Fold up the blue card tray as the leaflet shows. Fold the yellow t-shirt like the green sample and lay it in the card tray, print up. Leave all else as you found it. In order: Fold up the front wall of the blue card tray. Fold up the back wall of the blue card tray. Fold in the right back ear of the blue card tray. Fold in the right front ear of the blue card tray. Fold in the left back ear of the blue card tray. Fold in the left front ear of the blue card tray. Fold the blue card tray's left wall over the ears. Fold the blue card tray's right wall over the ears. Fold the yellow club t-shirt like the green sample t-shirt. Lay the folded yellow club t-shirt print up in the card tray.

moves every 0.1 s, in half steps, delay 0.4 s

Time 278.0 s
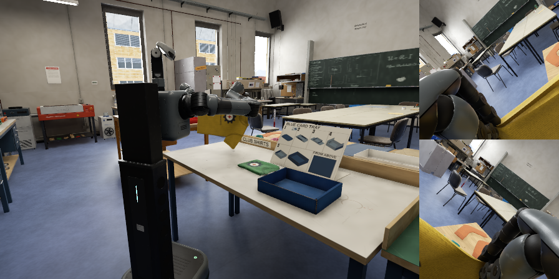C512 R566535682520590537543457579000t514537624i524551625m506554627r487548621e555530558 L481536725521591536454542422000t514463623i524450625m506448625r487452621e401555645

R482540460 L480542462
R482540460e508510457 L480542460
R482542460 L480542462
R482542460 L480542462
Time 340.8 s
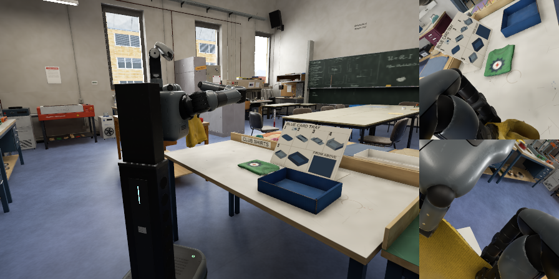C512 R475550667500600500406500534003t517529623i524548624m506549625r487548621e542512585 L464550637500600500406500534000t513464623i524451625m506447626r487451621e356525642

B489499576
B489499580
R500500500500498500500 B488499582
R500500500 B488499583
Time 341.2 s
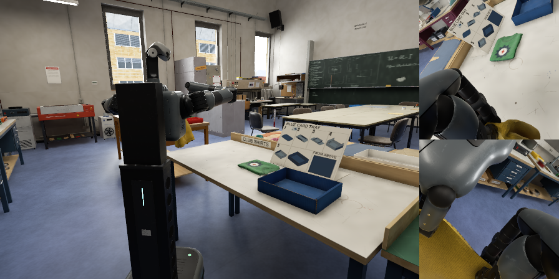C512 R445550670500600500401500514003t517529623i524548624m506549625r487548621e530512602 L441550638500600500401500514000t513463623i524451624m506447626r487451621e336525624

B488499585
B487499585
B487499584
B488499582
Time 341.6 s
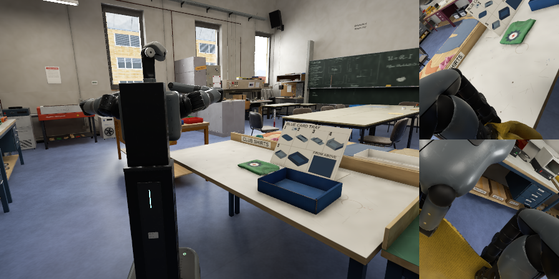C512 R412550666500600500401500489003t518529623i524549624m506549625r487548621e510512619 L415550634500600500401500489000t513463623i524451624m506447626r487451621e317525595

B489499580
B489499577
B489499573
L502500500 B490499569
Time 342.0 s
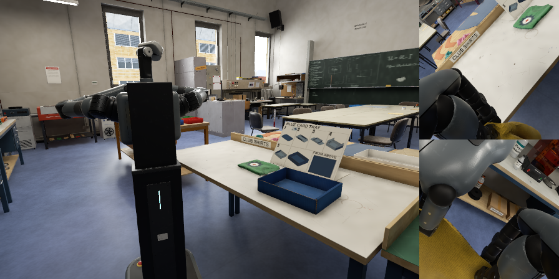C512 R379550652500600500407500465002t518530623i524549624m506549625r487548621e486512632 L389550622500600500407500465000t512463623i524451624m506447626r487451621e305525560

B491499563
B492499558
R502500502 B492499551
B493499545
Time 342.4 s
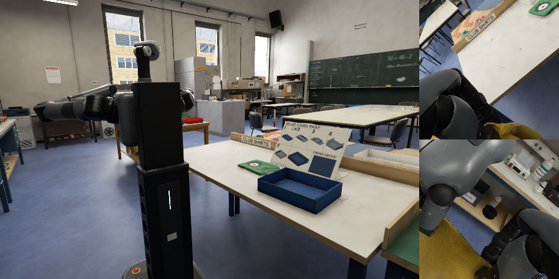C512 R352550633500600500417500444002t519530623i524549624m506549625r487548621e461512638 L370550606500600500417500444000t512463623i524451624m506447626r487451621e301525526

R502498502 B495499537
R502498502 B496499530
L502500502 B497499523
B498499515
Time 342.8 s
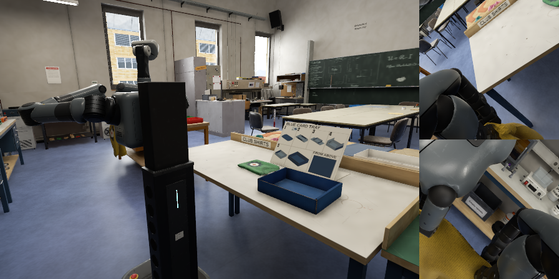C512 R336550615500600500428500431002t519530623i524549624m506549625r487548621e441512638 L358550592500600500428500431000t512463623i524452624m506447626r487451621e304525500

R502500504 L502500504
B494499501
R502500502 B484500500
B470500499
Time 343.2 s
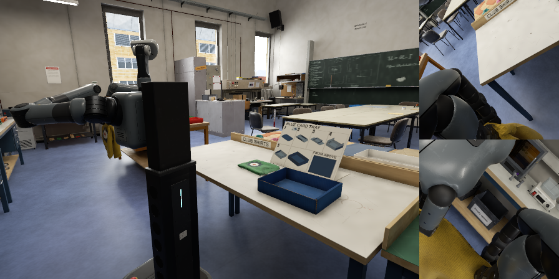C512 R330550607500600500433500426002t519530623i524549624m506549625r487548621e431512637 L353550585500600500433500426000t512463623i524452624m506447626r487451621e307525487

B458500497
R509492489502500502500 B448500497
B441500497
B438500497
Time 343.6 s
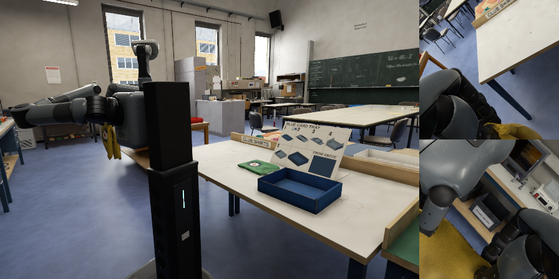C512 R331551603501600499435500424002t519530623i524549624m506549625r487548621e431512635 L355551582501600500435500424000t512463623i524452624m506447626r487451621e310525483

R500500502 L500500500 B438500497
B441501498
B447501498
B456501499
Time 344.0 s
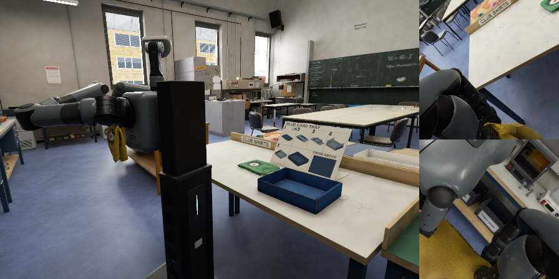C512 R349550586500600500435500424002t519530623i524549624m506549625r487548621e447512621 L373550565500600500435500424000t512463623i524452624m506447626r487451621e326525469

B467500500
B481500501
B493500499
B499500496
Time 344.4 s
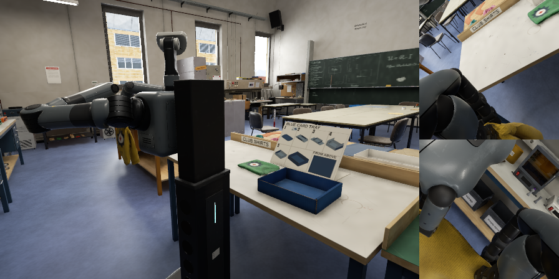C512 R366550572500600500434500425002t519530623i524549624m506549625r487548621e467512605 L390550551500600500434500425000t512463623i524452624m506447626r487451621e345525453

B500500491
B499500484
B498501477
L506498497500502502500 B497501470
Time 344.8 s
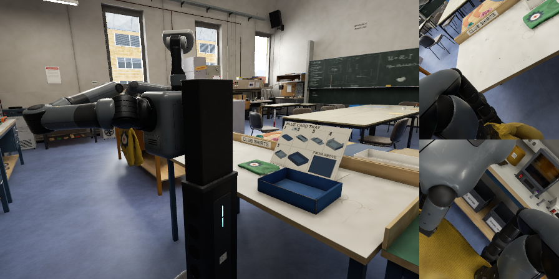C512 R374550567500600500434500425002t519530623i524549624m506549625r487548621e474512598 L398550545500600500434500425000t512463623i524452624m506447626r487451621e352525447

R502500502 B496501464
B495501458
R502500502500502500500 L500500502 B495501453
B494501448
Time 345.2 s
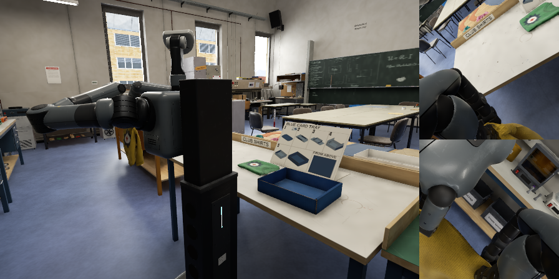C512 R379550572500600500430500429002t519530623i524549624m506549625r487548621e480512598 L402550549500600500430500429000t512463623i524452624m506447626r487451621e351525452

B493501443
L502498500 B493501438
R502500500 L502498500 B493501433
R502500502 B492501429
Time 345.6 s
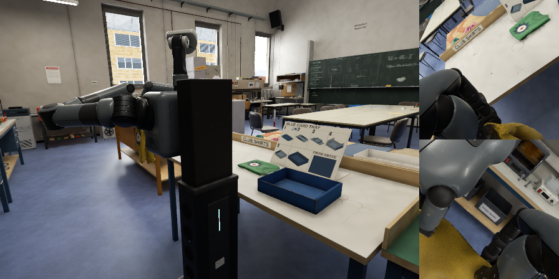C512 R394550583500600500421500439002t519530623i524549624m506549625r487548621e497512596 L413550557500600500421500439000t512463623i524452624m506447626r487451621e351525466

L502500500 B492501426
B492501423
B491501420
B491501418
